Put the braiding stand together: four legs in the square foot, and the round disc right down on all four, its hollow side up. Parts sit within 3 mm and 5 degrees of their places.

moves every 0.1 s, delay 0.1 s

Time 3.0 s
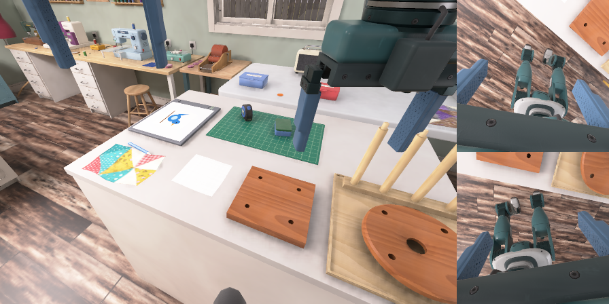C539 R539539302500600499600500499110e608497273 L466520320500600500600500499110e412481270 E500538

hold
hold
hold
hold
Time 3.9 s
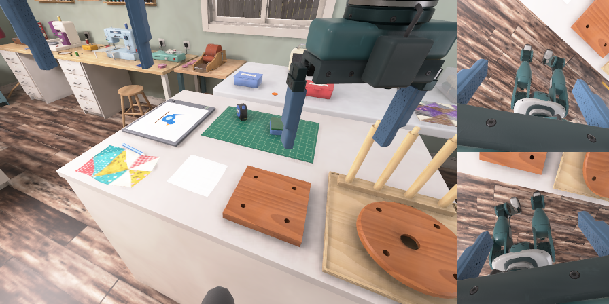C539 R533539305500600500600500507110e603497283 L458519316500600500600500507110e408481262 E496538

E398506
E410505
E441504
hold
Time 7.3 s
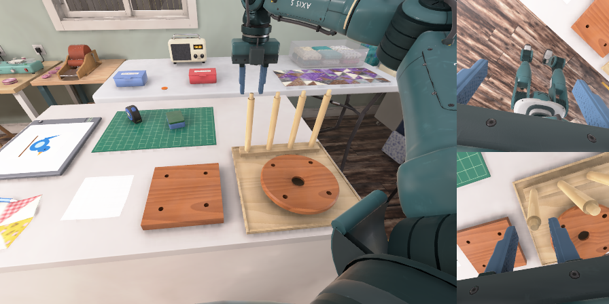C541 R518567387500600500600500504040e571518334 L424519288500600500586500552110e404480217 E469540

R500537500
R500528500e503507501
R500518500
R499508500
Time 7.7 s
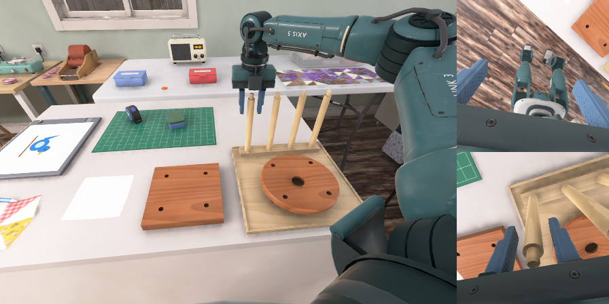C541 R518579387500600500600500504040e572521335 L424519288500600500586500552110e404480216 E469540

hold
hold
R500499500500500500460
hold
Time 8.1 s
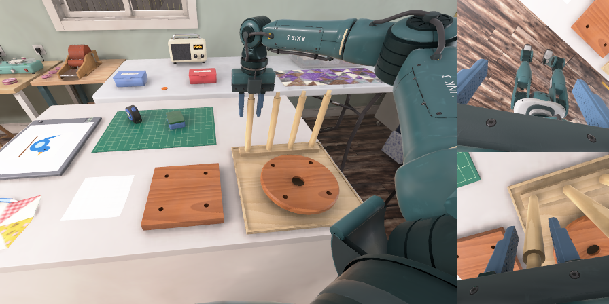C541 R518580387500600500600500504040e572522335 L424519288500600500586500552110e404480216 E469540

hold
hold
hold
hold
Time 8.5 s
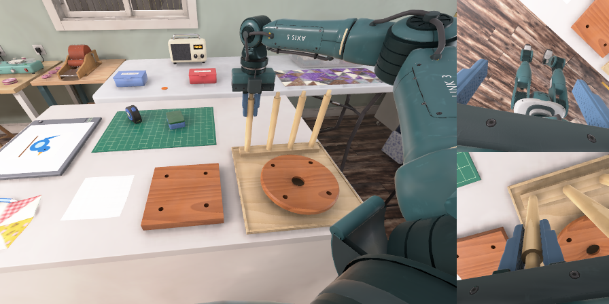C541 R518580387500600500600500504019e572522335 L424519288500600500586500552110e404480216 E469540

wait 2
R500491500
R500481500
R499472499
R496468498
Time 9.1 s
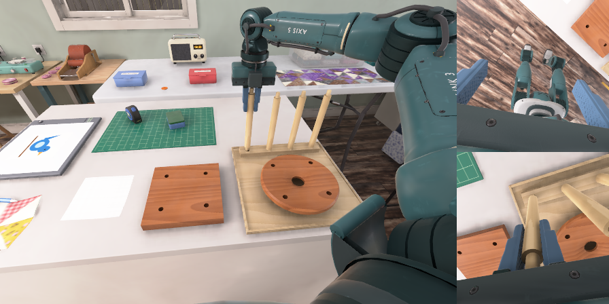C541 R518575387500600500600500504019e572521335 L424519288500600500586500552110e404480216 E469540

R482474491500497500500
R466484483500494500500
R457493479500493500500e478490502
R456499479500492500500e474491503
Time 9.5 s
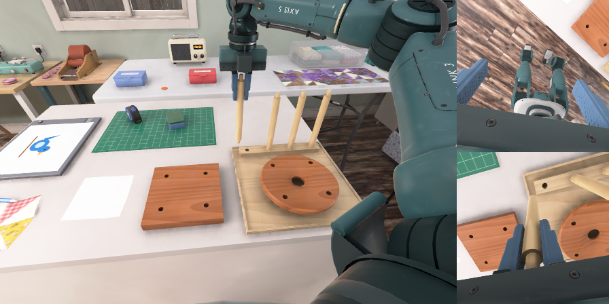C541 R508565382500600500600500510019e567516335 L424519288500600500586500552110e404480217 E469540

R455500478500492500500
R455501478500492500500
R455501478500492500500
R455502478500493501500
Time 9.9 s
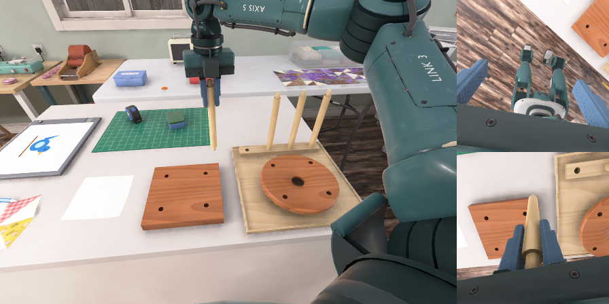C541 R488565373500600501598499522019e555513336 L424519288500600500586500552110e404480217 E469540

R455506478499494501500
R456509479500495500500e465499498
R460513480500497500500e468501497
R465514482500498500500e472504497
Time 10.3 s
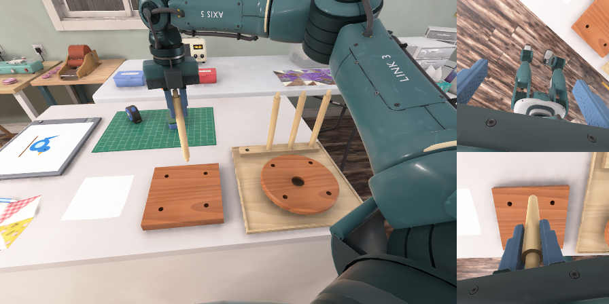C541 R469568364500600500595500530019e540513336 L424519288500600500586500552110e404480216 E469540

R475513487e479505498
R485509492
R493504496500500501500
hold
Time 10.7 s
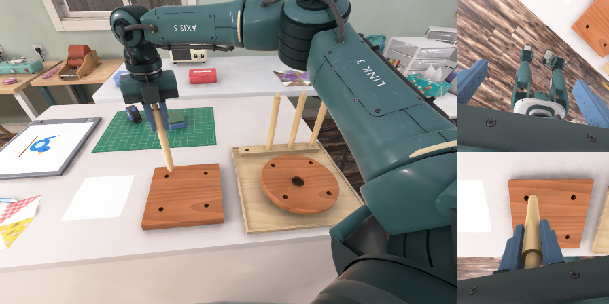C541 R459573359500600500595500531019e531515335 L424519288500600500586500552110e404480216 E469540

R500500500
hold
hold
R498501499
R497502498
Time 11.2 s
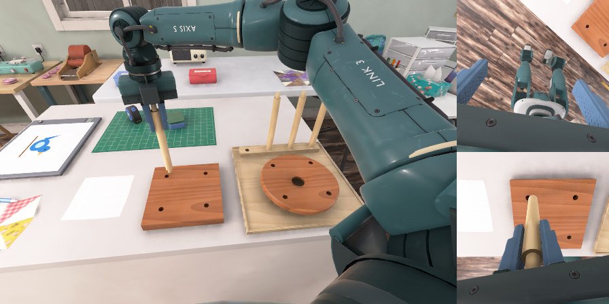C541 R459573358500600500595500531019e530515335 L424519288500600500586500552110e404480216 E469540

R496502498
R495503498
R495503498
R496503498
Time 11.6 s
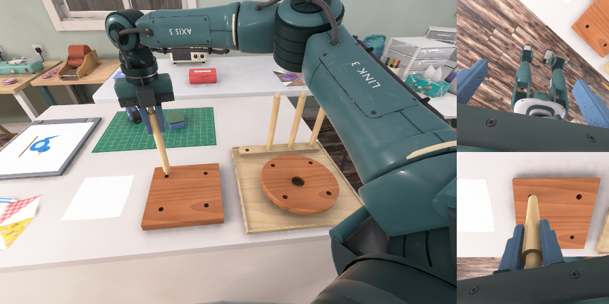C541 R457574358500600500595500531019e529516335 L424519288500600500586500552110e404480216 E469540

R498503499
R499504500
R500505500
R500506500
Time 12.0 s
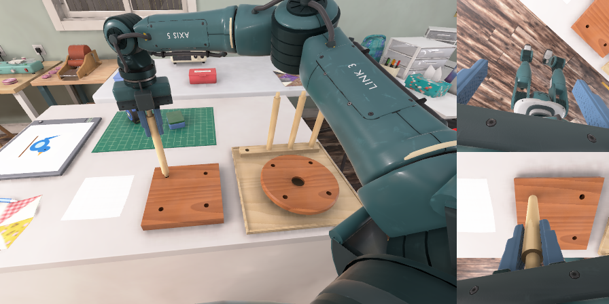C541 R456576357500600500595500531019e528517335 L424519288500600500586500552110e404480216 E469540

R500506500
R500505500
R500505500
R500505500
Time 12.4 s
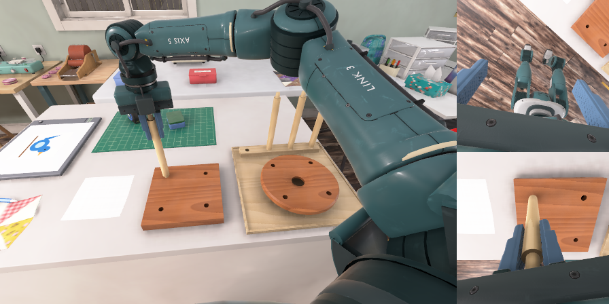C541 R456578357500600500595500531019e528518335 L424519288500600500586500552110e404480216 E469540

R500505500
R500505500
hold
R500503500
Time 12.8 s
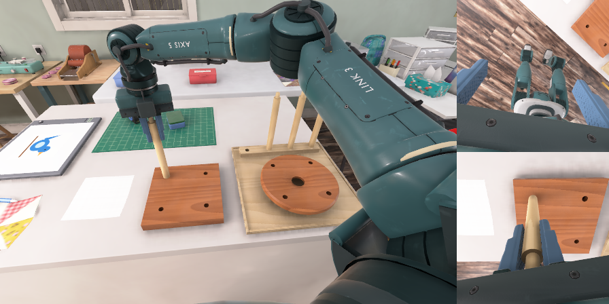C541 R456580357500600500595500531019e528519336 L424519288500600500586500552110e404480217 E469540

hold
hold
R500500500
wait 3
R500500500500500500521
hold
hold
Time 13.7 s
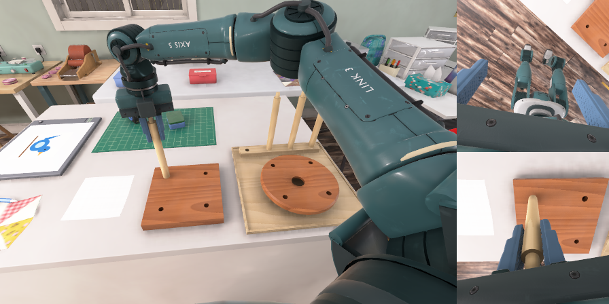C541 R456580357500600500595500531025e528518336 L424519288500600500586500552110e404480217 E469540

hold
hold
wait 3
R500490500
R500479500
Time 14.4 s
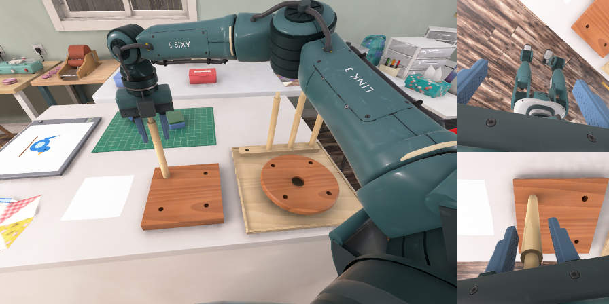C541 R456580357500600500595500531040e528518336 L424519288500600500586500552110e404480217 E469540

R500465500
R502456500
R512455504500502500500
R524463509500504500500
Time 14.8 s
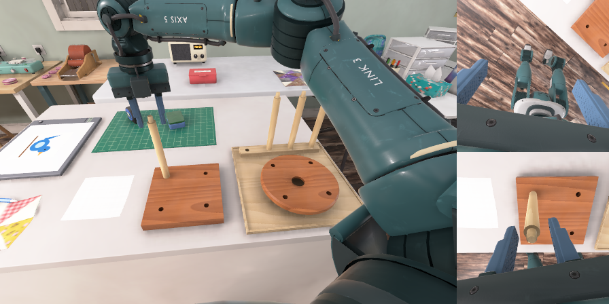C541 R456566357500600500595500531040e528513334 L424519288500600500586500552110e404480216 E469540

R537478515500506500500
R545493518500507499500e537495504
R549500520500508499500e541498503
R549500520500508500500e541501502
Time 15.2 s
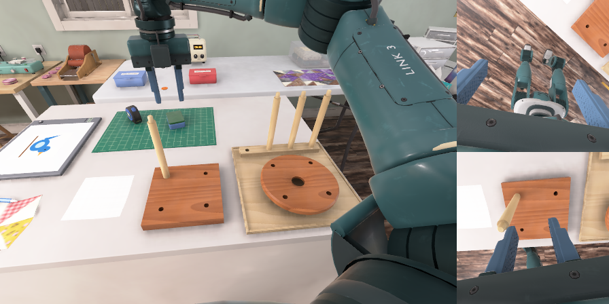C541 R471556363500600500597500523040e540509334 L424519288500600500586500552110e404480216 E469540

R549500520500507500500e538504501
R548500520500507500500e536504499
R549501519499508500500
R549500519500508499500
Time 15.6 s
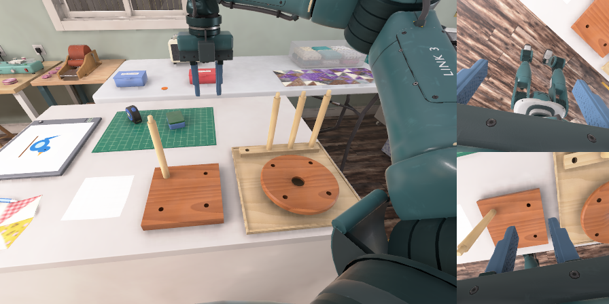C541 R492556372499600501599500512040e557510335 L424519288500600500586500552110e404480216 E469540

R549500520500508499500
R548500520500508500500
R549500520500508500500
R549500519500507499500e522504493
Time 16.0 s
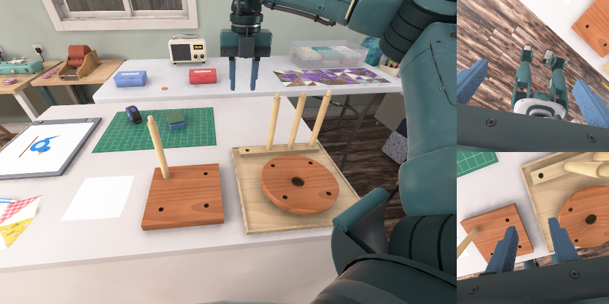C541 R514556380500600500600500500040e571514333 L424519288500600500586500552110e404480216 E469540

R546500518500507499500
R540501517500507500500
R528506512
R514510506500502500500
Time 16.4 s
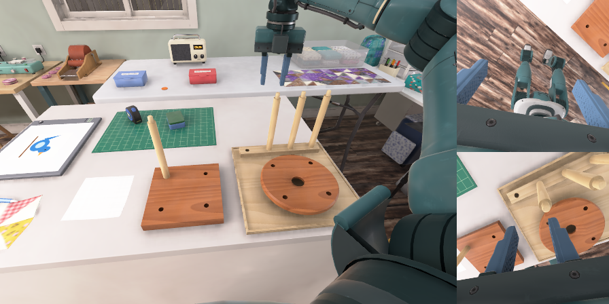C541 R535556389500600500599500488040e580517330 L424519288500600500586500552110e404480217 E469540

R505508502
hold
hold
hold
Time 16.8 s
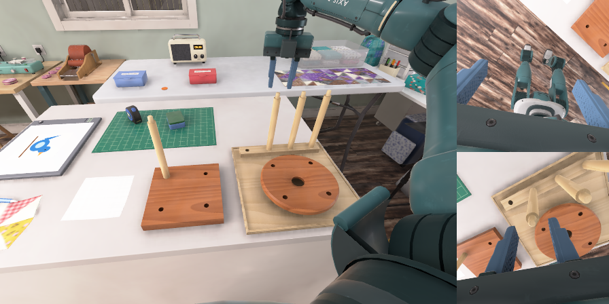C541 R538559389500600500599500487040e581518330 L424519288500600500586500552110e404480216 E469540

R499512500
R499526500
R500538500
R500542500
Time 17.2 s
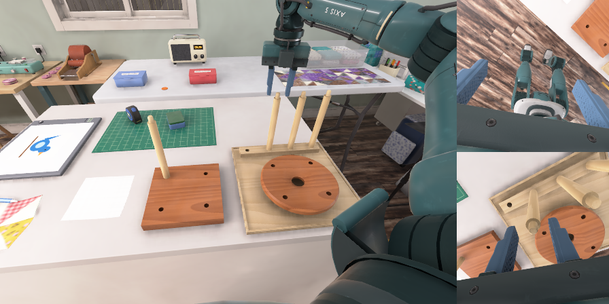C541 R537566389500600500599500487040e582520330 L424519288500600500586500552110e404480217 E469540

R500536500
R500524500e502505500
R499511500
hold
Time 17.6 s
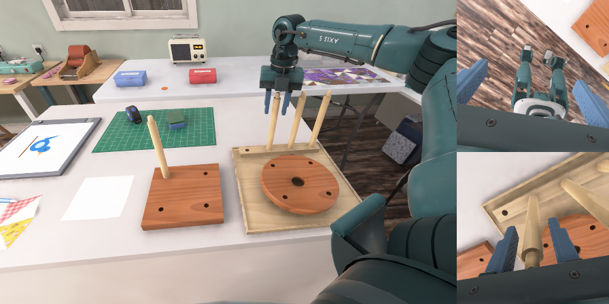C541 R537580389500600500599500487040e584525331 L424519288500600500585500552110e404480216 E469540

R500500500
R500500500500500500460
hold
R500500500
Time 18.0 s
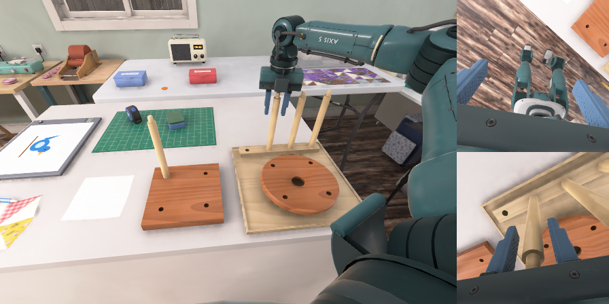C541 R537580389500600500599500487029e584525331 L424519288500600500586500552110e404480216 E469540

hold
hold
hold
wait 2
R500490500
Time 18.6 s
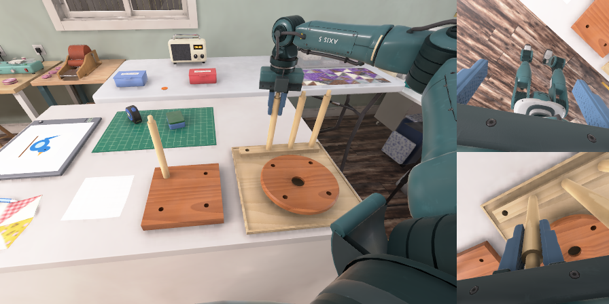C541 R537580389500600500599500487019e584525331 L424519288500600500586500552110e404480217 E469540

R500479500
R498469498
R494466495500499500500
R480475484500496499500
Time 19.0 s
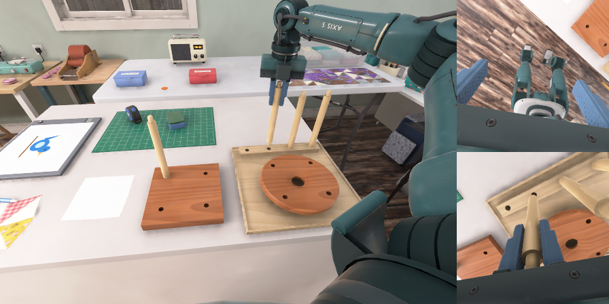C541 R537570389500600500599500487019e583522330 L424519288500600500586500552110e404480216 E469540

R465488473500493499500
R458496468500492500500e491492502
R458499467500492501500e489490502
R458500467500491500500
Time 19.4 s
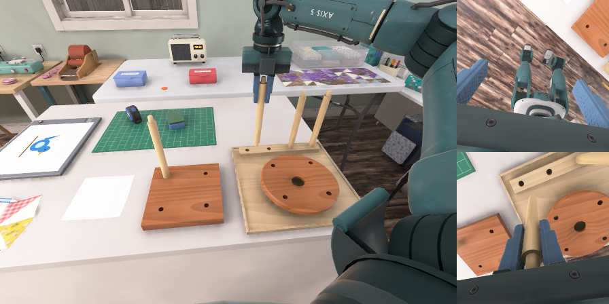C541 R522565378500600501600500497019e581518331 L424519288500600500586500552110e404480216 E469540

R458500467499491500500
R457500467499492500500
R457500467500492500500e476490505
R458500467500492501500e474489504
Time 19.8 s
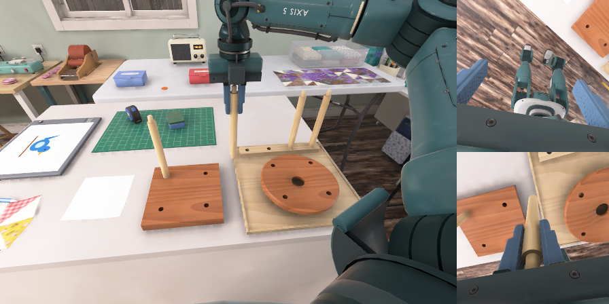C541 R501565361501600501599499512019e570514333 L424519288500600500586500552110e404480216 E469540

R458500466500491501500e471490504
R458501467499491500500e468492503
R457502467499492500500e465492502
R457505467500494501500
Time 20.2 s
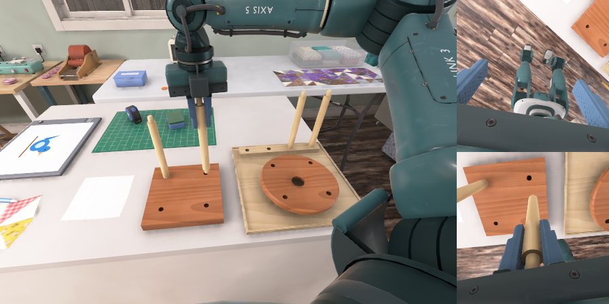C541 R482565347501600500597499524019e556509334 L424519288500600500585500552110e404480216 E469540

R459509468500495501500
R463514471500496500500
R467517474500497500500
R475515480
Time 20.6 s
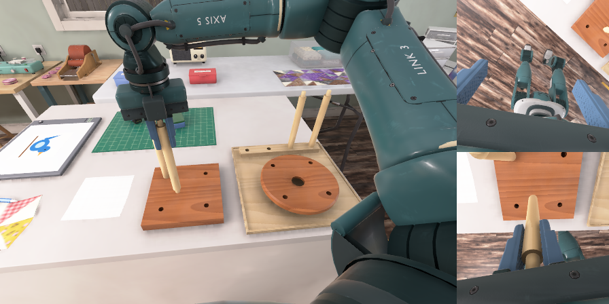C541 R467570335501600500595499530019e543509335 L424519288500600500586500552110e404480217 E469540

R484510487e484500498
R492505494e492498498
hold
hold
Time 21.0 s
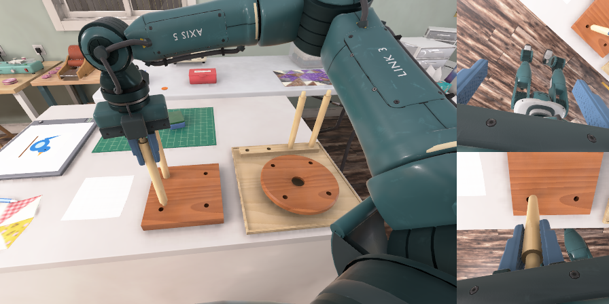C541 R461574330500600500595500531019e535510334 L424519288500600500586500552110e404480217 E469540

hold
R500500499
R498501498
R496501497
R496502497
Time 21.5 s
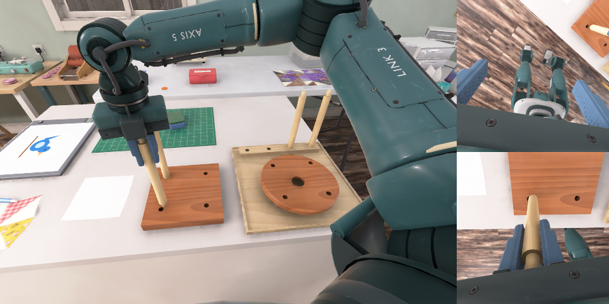C541 R460574330500600500595500531019e535510334 L424519288500600500586500552110e404480217 E469540

R497502497
R497502497
R498503497
R499504498
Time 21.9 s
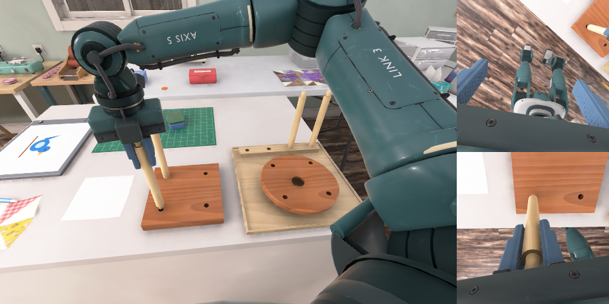C541 R459575328500600500595500531019e533510334 L424519288500600500586500552110e404480216 E469540

R500505500
R500505500
R500505500
R500505500
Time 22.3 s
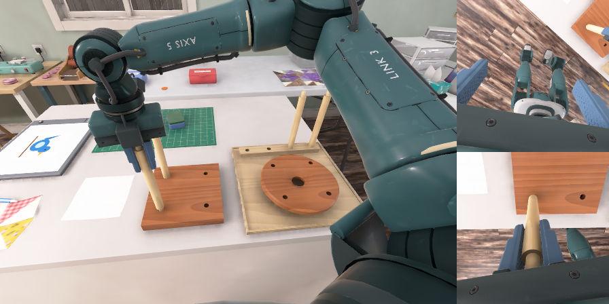C541 R459577328500600500595500531019e533511334 L424519288500600500586500552110e404480216 E469540

R500505500
R500505500
R500505500
R500505500
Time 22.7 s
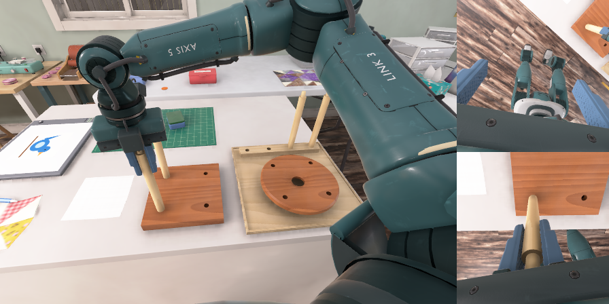C541 R459579328500600500595500531019e532512334 L424519288500600500586500552110e404480216 E469540

R500504500
hold
hold
R500500500
hold
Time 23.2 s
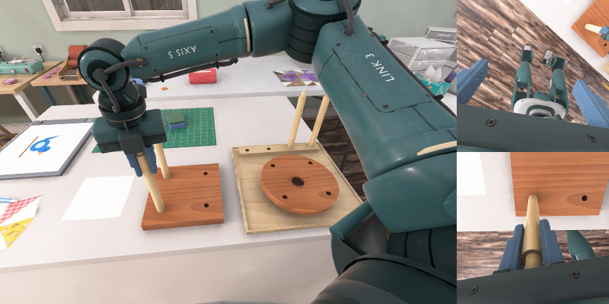C541 R459580328500600501595500531019e532512335 L424519288500600500586500552110e404480217 E469540

hold
hold
R500500500500500500521
hold
hold
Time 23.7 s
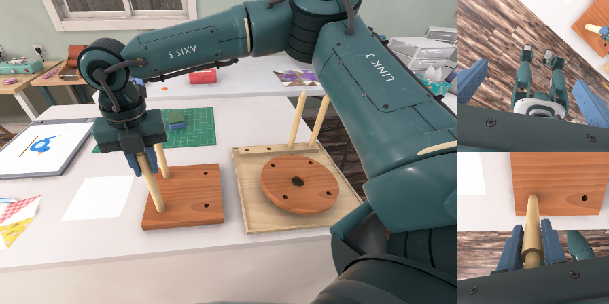C541 R459580328500600501595500531031e532512335 L424519288500600500586500552110e404480216 E469540

hold
hold
hold
R500490500
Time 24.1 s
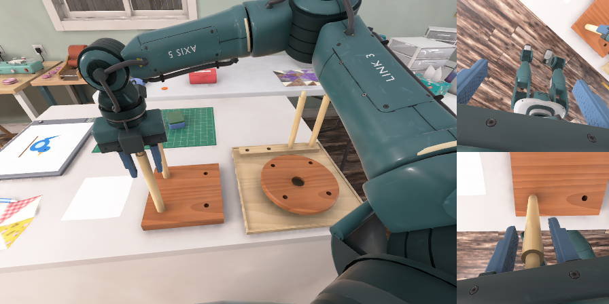C541 R459580328500600500595500531040e532512335 L424519288500600500586500552110e404480217 E469540

R500477500
R500463500
R502454501
R512456508500502500500
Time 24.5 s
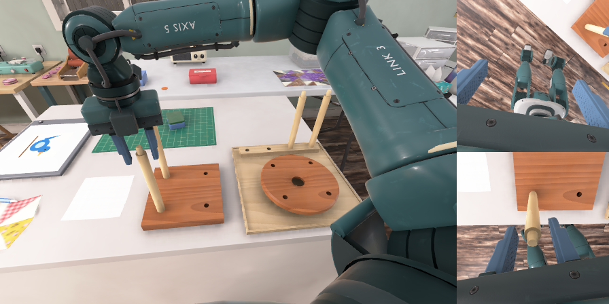C541 R459568328500600501595500531040e533509333 L424519288500600500586500552110e404480216 E469540

R525465516500505500500e525486497
R536481524500507500500e535493500
R543494528500507500500e541502503
R546500530499508499500e543508503
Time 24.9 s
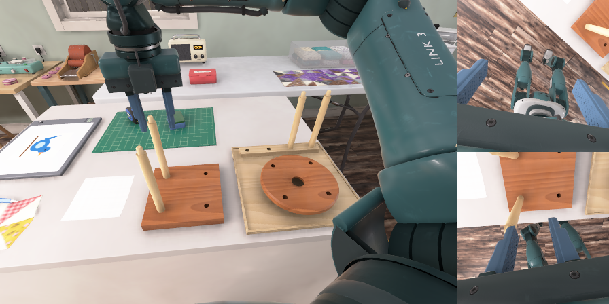C541 R474556338500600500598500522040e548504333 L424519288500600500586500552110e404480217 E469540

R546500530500508499500e541508501
R546501530500508500500e540509499
R545500530500508500500
R545500530500508499500
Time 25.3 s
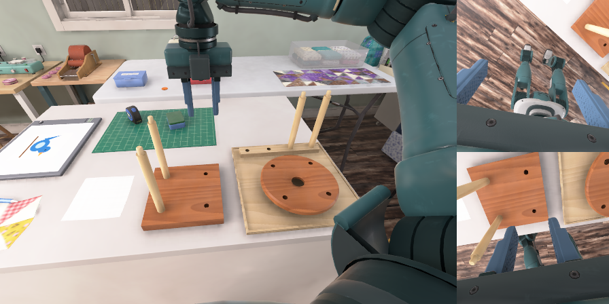C541 R491556349499600500599501511040e562508333 L424519288500600500586500552110e404480216 E469540

R546500530500508499500
R545500529500508500500
R546500530501508500500e527509492
R545500530501508499500e523508492
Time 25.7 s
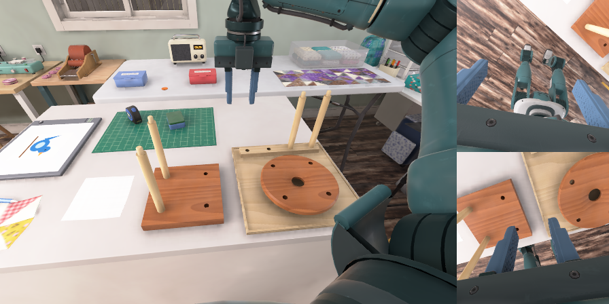C541 R511556362499600500600501499040e577513331 L424519288500600500586500552110e404480216 E469540

R546500530500508499500e520509493
R545501530500508500500e517509494
R545500530500508500500e514508494
R546500530500508500500e511507495
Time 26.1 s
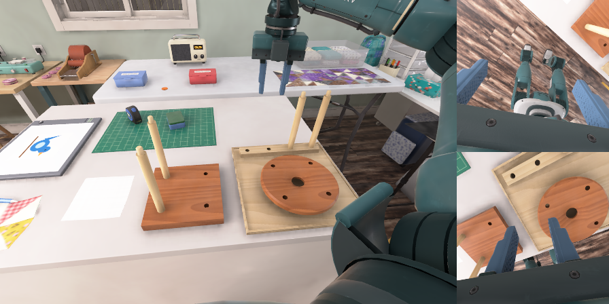C541 R531556375500600500599500487040e586517327 L424519288500600500586500552110e404480216 E469540

R545500529500508499500
R542500528501507499500
R538501525501506500500
R526506517500505500500
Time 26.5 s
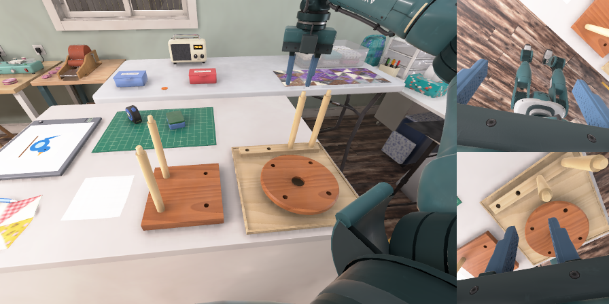C541 R553556389499600500597501475040e589520326 L424519288500600500586500552110e404480216 E469540

R514510510
R505507504501501499500
R501503501
hold
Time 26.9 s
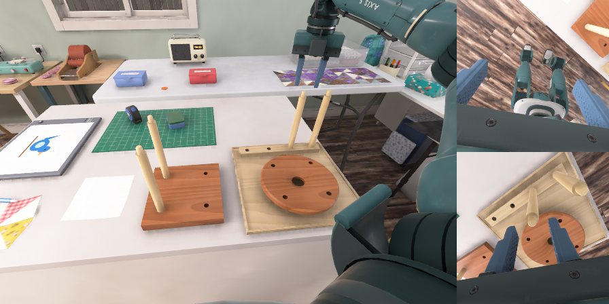C541 R557559391500600500596500472040e590521326 L424519288500600500586500552110e404480216 E469540

R499500500
hold
hold
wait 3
R499512500
